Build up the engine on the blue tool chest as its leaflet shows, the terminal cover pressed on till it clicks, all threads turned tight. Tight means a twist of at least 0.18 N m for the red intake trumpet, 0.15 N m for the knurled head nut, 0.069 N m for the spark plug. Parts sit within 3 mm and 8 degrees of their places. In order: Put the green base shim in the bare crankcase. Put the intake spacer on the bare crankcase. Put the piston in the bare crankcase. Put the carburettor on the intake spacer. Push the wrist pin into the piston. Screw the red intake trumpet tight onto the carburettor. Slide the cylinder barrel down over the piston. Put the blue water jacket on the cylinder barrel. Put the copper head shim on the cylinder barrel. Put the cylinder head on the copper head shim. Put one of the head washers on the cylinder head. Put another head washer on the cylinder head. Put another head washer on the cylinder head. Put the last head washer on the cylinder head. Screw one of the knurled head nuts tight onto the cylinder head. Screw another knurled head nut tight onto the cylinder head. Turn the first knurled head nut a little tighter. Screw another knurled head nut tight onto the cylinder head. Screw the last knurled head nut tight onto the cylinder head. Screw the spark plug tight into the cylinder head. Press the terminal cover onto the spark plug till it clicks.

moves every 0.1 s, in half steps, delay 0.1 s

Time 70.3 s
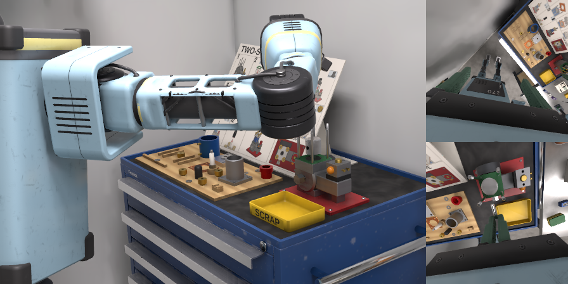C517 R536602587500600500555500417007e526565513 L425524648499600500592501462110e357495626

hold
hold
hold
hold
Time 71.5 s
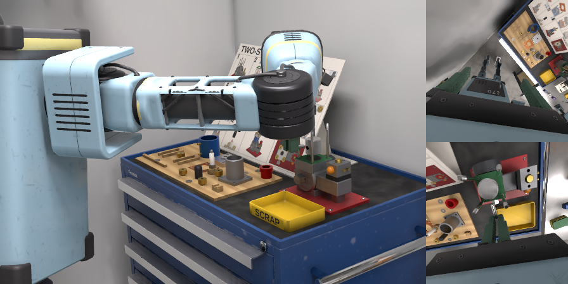C517 R537611587500600500555500417007e526566512 L426524648499600500592501462110e357495626

hold
hold
R500500500
hold
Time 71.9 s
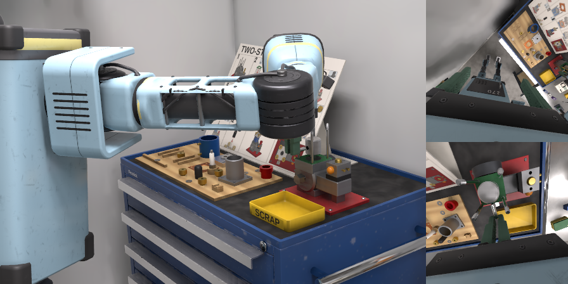C517 R538612588500600500555500417007e526566513 L425524648499600500592501462110e357495626

hold
hold
hold
hold
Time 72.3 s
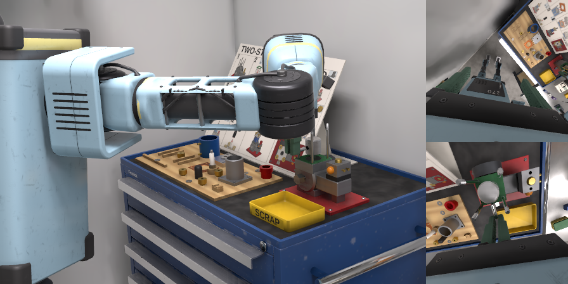C517 R538612588500600500555500417007e526566512 L425524648499600500592501462110e357495626

R503500501
R505500502
R506500504
R505500506
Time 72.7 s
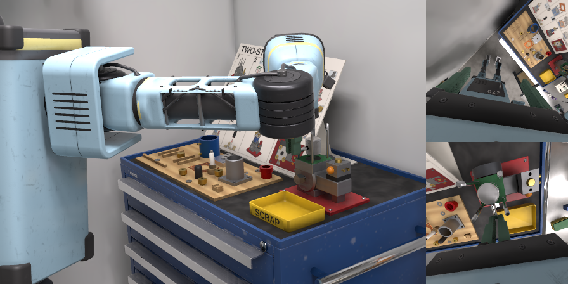C517 R538612588500600500555500417007e526566513 L425524648499600500592501462110e357495626

R504500504
R504500504
R506500504
R506500504
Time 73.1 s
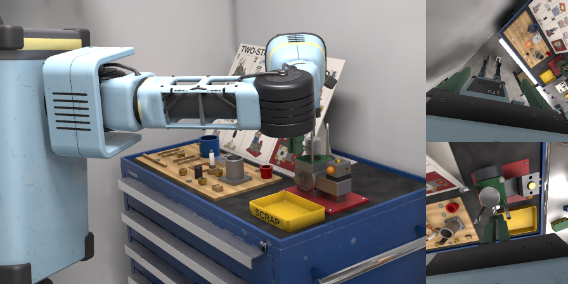C517 R539612589500600500555500417007e526566514 L425524648499600500592501462110e357495626

R507500505
R507498505
R507498505
R507500505
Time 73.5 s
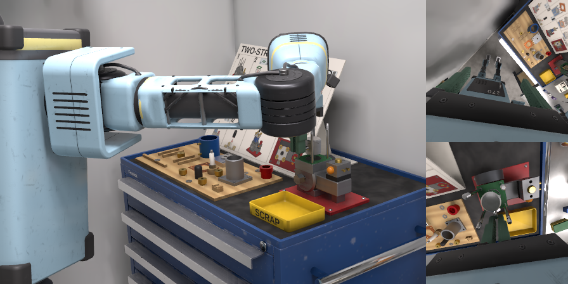C517 R541612590500600500555500417007e527566515 L425524648499600500592501462110e357495626

R506500504
R504500503
hold
hold
